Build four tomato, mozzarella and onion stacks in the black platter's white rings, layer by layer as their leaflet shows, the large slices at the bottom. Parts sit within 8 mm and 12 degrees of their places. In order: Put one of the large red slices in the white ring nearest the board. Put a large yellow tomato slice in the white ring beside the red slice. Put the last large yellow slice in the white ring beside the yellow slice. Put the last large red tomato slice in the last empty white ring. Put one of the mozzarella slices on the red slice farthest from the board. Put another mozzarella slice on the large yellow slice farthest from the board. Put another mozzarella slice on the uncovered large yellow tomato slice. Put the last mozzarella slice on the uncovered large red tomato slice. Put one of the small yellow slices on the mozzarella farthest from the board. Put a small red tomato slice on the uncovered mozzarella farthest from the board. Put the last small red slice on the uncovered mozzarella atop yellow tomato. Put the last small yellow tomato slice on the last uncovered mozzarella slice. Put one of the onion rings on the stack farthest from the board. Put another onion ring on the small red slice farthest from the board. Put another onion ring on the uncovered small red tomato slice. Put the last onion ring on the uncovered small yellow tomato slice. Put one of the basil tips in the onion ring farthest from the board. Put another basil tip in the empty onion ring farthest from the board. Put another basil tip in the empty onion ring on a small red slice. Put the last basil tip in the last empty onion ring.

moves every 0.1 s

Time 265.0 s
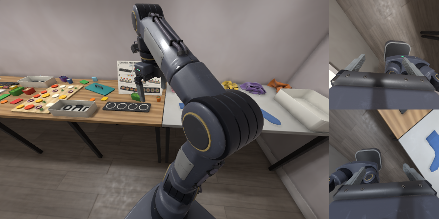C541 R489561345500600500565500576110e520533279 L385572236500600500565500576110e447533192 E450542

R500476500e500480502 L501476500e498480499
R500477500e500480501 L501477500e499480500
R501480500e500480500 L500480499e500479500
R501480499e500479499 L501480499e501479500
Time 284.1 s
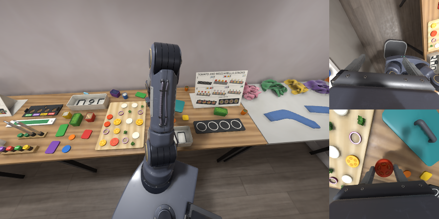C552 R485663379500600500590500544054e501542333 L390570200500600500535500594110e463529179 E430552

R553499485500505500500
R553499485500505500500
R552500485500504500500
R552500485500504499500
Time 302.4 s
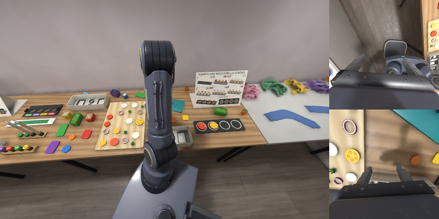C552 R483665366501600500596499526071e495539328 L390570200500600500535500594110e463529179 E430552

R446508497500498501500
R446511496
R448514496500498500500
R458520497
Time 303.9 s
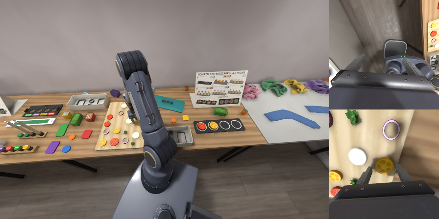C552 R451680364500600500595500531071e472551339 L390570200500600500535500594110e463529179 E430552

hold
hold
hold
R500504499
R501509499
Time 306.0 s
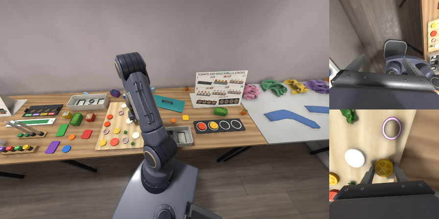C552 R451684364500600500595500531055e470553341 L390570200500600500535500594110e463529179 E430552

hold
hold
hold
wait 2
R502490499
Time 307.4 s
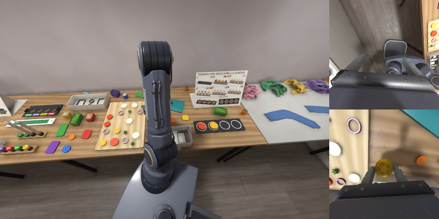C552 R482667364500600500597500525053e493540329 L390570200500600500535500594110e463529179 E430552

R555492500500502500500
R553494499500503500500
R554495499500503499500
R556495499500503499500
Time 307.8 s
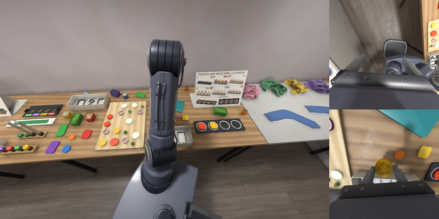C552 R502664364500600500598500522053e501537325 L390570200500600500535500594110e463529179 E430552

R554496499500502500500
R555497499500502500500
R555498499500503499500
R556498498500503499500
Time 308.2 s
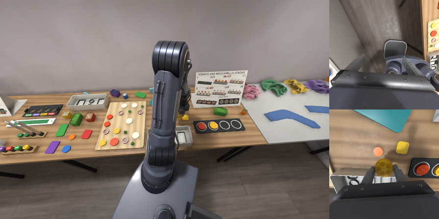C552 R528663363500600500598500518053e504539327 L390570200500600500535500594110e463529179 E430552

R555499497500502500500
R556499497500502500500
R555499497500503500500
R555500497
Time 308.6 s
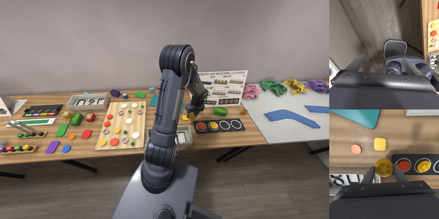C552 R549663362499600500599501515053e510543333 L390570200500600500535500594110e463529179 E430552

R556500497500502499500
R555501497500503499500
R555502496500503500500
R555502496501503500500
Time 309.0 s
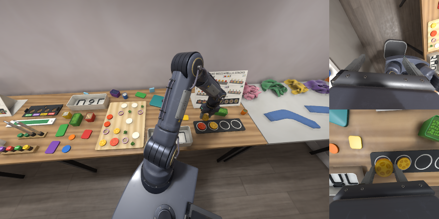C552 R576664360499600499599501510053e520552340 L390570200500600500535500594110e463529179 E430552

R553503496501503499500
R554504496
R555505495500502499500
R553507495500503500500
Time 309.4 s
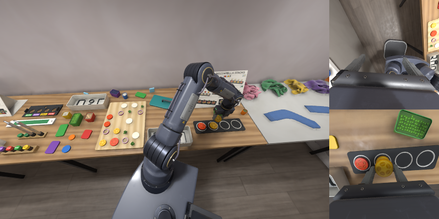C552 R599666358500600500600500507053e533563343 L390570200500600500535500594110e462529179 E430552

R552510495500503500500
R544514496501502499500
R534517496501502499500
R521518498
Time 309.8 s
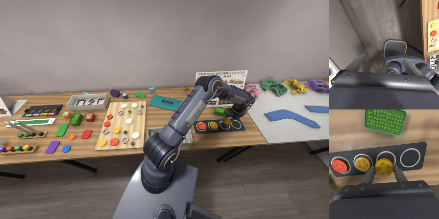C552 R617673357499600500600501504053e547577342 L390570200500600500535500594110e462529179 E430552

R509516499500501499500
R501509500
hold
hold
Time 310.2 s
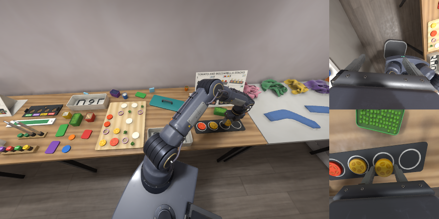C552 R618676357500600500600500503053e550581342 L390570200500600500535500594110e462529179 E430552

hold
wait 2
R499498499
R498498499
hold
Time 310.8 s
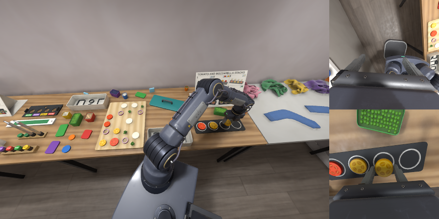C552 R617676357500600500600500503053e549581343 L390570200500600500535500594110e462529179 E430552

hold
hold
R500506499
R500512500
R499517500
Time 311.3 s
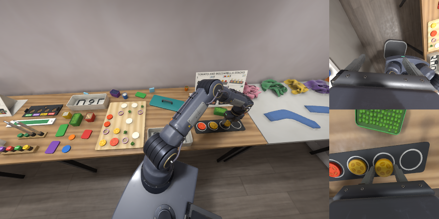C552 R618678357500600500600500503053e550582343 L390570200500600500535500594110e462529179 E430552

R499518500
R499513499
R500507499500500500518
hold
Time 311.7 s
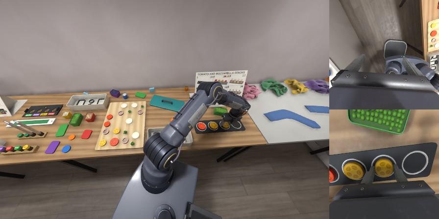C552 R617685357500600500600500503053e551586343 L390570200500600500535500594110e462529179 E430552

hold
hold
hold
hold
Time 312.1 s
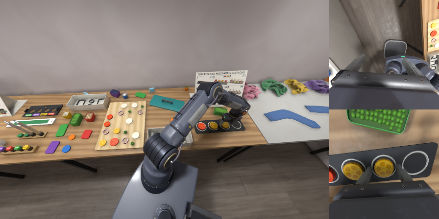C552 R617685357500600500600500503071e552586343 L390570200500600500535500594110e462529179 E430552

hold
hold
R499491499
R499482499
R500473500
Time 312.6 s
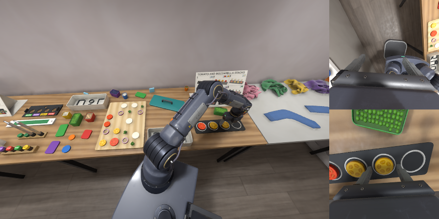C552 R617680357500600500600500503071e551584343 L390570200500600500535500594110e462529179 E430552

R500469499
R499474499
R499482499
R499490499
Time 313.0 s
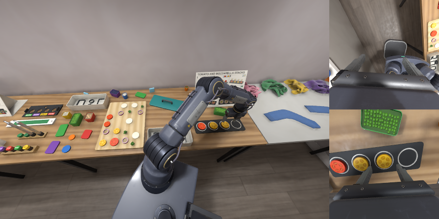C552 R617670357500600500600500503071e549578342 L390570200500600500535500594110e462529179 E430552

R500496499
hold
hold
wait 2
B496498500
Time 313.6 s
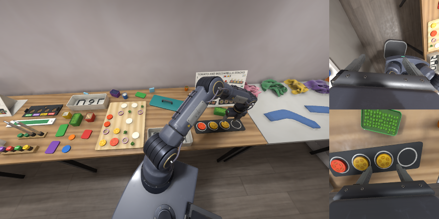C552 R618670357500600500600500503071e548578342 L390570200500600500535500594110e462529179 E430552

B487492500
B479486500
B477485500
B485491500
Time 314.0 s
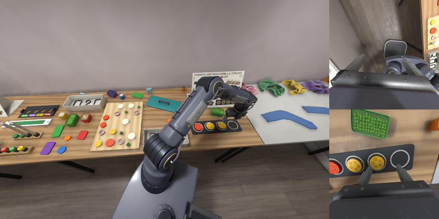C552 R617670357500600500600500503071e548578342 L390570200500600500535500594110e462529179 E430552

hold
hold
hold
hold
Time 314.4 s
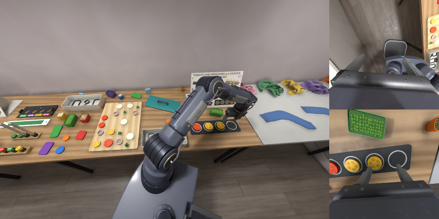C552 R618670357500600500600500503071e549577342 L390570200500600500535500594110e463529179 E430552

R501501500
hold
hold
R494492501
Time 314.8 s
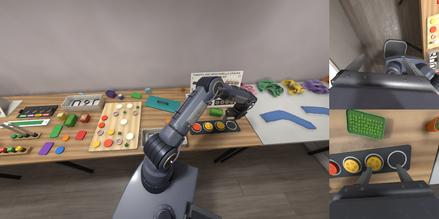C552 R617670357500600500600500503071e548578342 L390570200500600500535500594110e462529179 E430552

R487486502
R474485505500499500500
R462488508500497500500
R451491511500496500500
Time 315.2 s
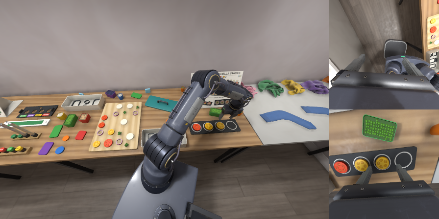C552 R607665359500600500600500505071e540569343 L390570200500600500535500594110e462529179 E430552

R446493510500496500500
R444494509500495500500
R444495508500495500500
R445496507500495500500
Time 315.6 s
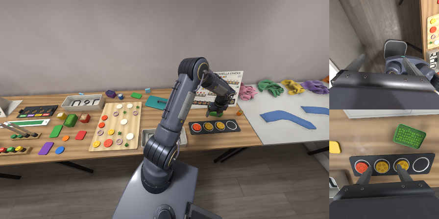C552 R584663364501600500599499512071e525556342 L390570200500600500535500594110e463529179 E430552

R445497506500495501500
R444497504499495501500
R443498503499495501500
R444498502500495500500
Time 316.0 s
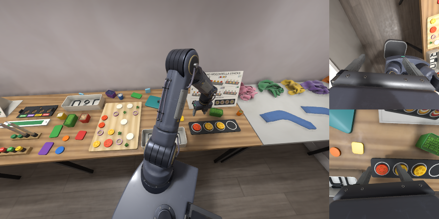C552 R560662367500600500598500519071e514547337 L390570200500600500535500594110e463529179 E430552

R444498500500495500500
R443499499500495501500
R443499498500495501500
R445499497500495500500
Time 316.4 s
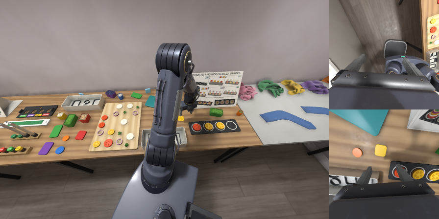C552 R536662367500600500596500526071e506541330 L390570200500600500535500594110e463529179 E430552

R443499495500495500500
R445500493500495501500
R445500492500495501500
R445500491500495500500
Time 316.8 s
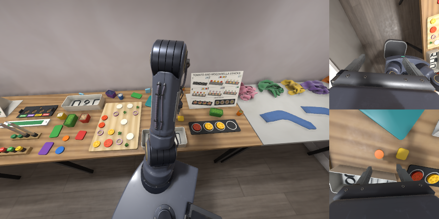C552 R512662365500600500594500534071e503537324 L390570200500600500535500594110e463529179 E430552

R444500490500495500500
R446501488500495501500
R446501487500495501500
R447501485500495500500
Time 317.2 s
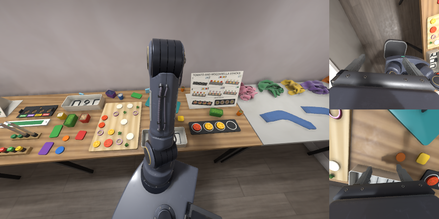C552 R487662361500600500591500541071e500536323 L390570200500600500535500594110e463529179 E430552

R448501484500496500500
R448502482499496501500
R447503481499495501500
R449503481500495500500
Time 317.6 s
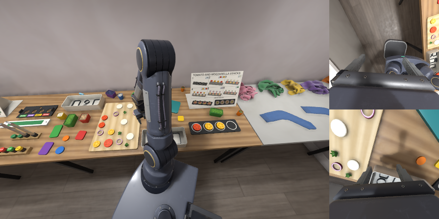C552 R464664354500600500588500548071e492537326 L390570200500600500535500594110e463529179 E430552

R449502480500495500500
R449503478500495501500
R450504476500495501500
R450505475500495501500
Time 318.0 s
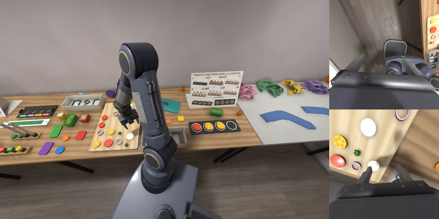C552 R442665345501600500584500554071e479540327 L390570200500600500535500594110e463529179 E430552

R451505474500495501500
R452506473500495500500
R452507472500495500500
R453510471500495501500
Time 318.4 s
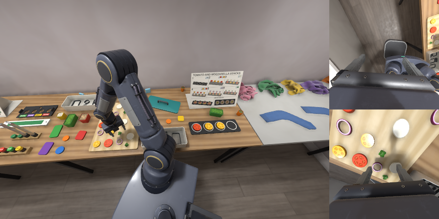C552 R420668334501600500580499560071e463545325 L390570200500600500535500594110e463529179 E430552

R457513473500496501500
R464517477500496501500
R472520481500496501500
R484521488500497501500
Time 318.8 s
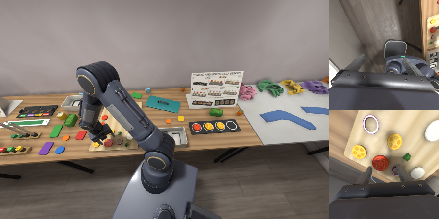C552 R404676324500600500576500565071e448552322 L390570200500600500535500594110e463529179 E430552

R495517496500498500500
R500509500
hold
hold
hold
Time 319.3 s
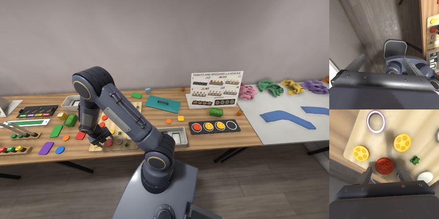C552 R402680323501600500575500566071e444555322 L390570200500600500535500594110e463529179 E430552

hold
R502500500
hold
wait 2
R502504500
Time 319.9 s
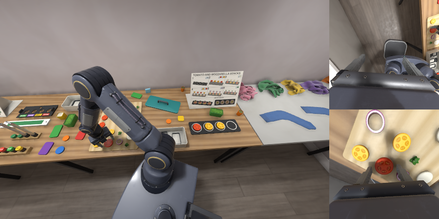C552 R403681323500600500575500566071e444555322 L390570200500600500535500594110e463529179 E430552

R502509500
R502509500
R501505500
R501502500
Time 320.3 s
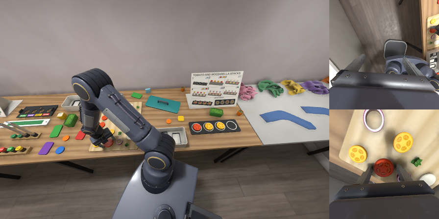C552 R403684323501600500575500566071e442557322 L390570200500600500535500594110e463529179 E430552

hold
hold
R501499499500500501495
hold
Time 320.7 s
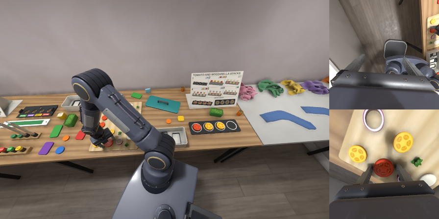C552 R403684323500600500575500566071e442557322 L390570200500600500535500594110e463529179 E430552

hold
hold
hold
R500499500500500500495
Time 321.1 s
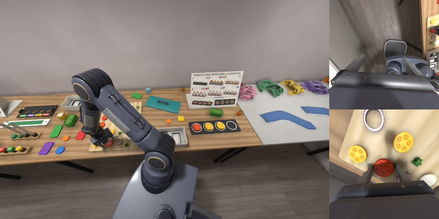C552 R403684323500600500575500566061e442557322 L390570200500600500535500594110e463529179 E430552

hold
R501500500500500500495
hold
R501500500500500500495
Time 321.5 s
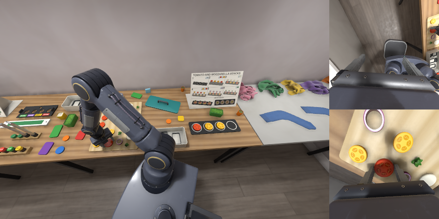C552 R403684323500600500575500566056e442557322 L390570200500600500535500594110e463529179 E430552

hold
hold
hold
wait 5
R501490500
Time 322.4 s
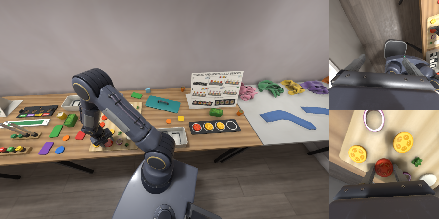C552 R403684323500600500575500566053e442557322 L390570200500600500535500594110e463529179 E430552

R503480501
R511471505500501500500
R520467511500502500500
R531470519500504500500
